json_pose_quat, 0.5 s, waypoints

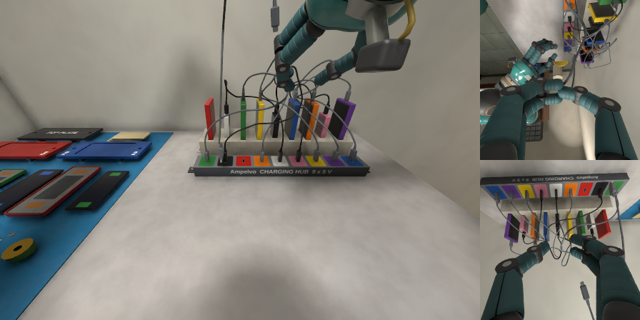R 468 -99 231, 74 3 -67, -3 100 1, 31, tips 0 -25 145, 12 24 146, -12 24 147. L 492 -5 398, 0 -65 -76, 99 -9 8, 0, tips 0 6 130, 12 -4 131, -12 -3 131. Base. Head 0 33. Camera 197 0 259, 84 0 -54, 0 -100 0
{"right": {"position": [0.468, -0.099, 0.231], "rotation": [0.405, -0.014, 0.914, 0.012], "gripper": 0.031, "thumb": [0.000, -0.025, 0.145], "index": [0.012, 0.024, 0.146], "middle": [-0.012, 0.024, 0.147]}, "left": {"position": [0.492, -0.005, 0.398], "rotation": [0.258, 0.704, 0.621, -0.228], "gripper": 0.000, "thumb": [0.000, 0.006, 0.130], "index": [0.012, -0.004, 0.131], "middle": [-0.012, -0.003, 0.131]}, "base": [0.000, 0.000, 0.000], "head": [-0.001, 0.576]}

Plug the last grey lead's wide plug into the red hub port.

{"right": {"position": [0.454, -0.011, 0.174], "rotation": [0.494, -0.082, 0.864, 0.051], "gripper": 0.032, "index": [0.012, 0.024, 0.147]}, "left": {"position": [0.508, -0.005, 0.430], "rotation": [0.259, 0.703, 0.622, -0.228], "thumb": [0.000, -0.002, 0.124], "index": [0.012, 0.002, 0.127], "middle": [-0.012, 0.003, 0.127]}, "base": [0.000, 0.000, 0.001], "head": [-0.002, 0.575]}
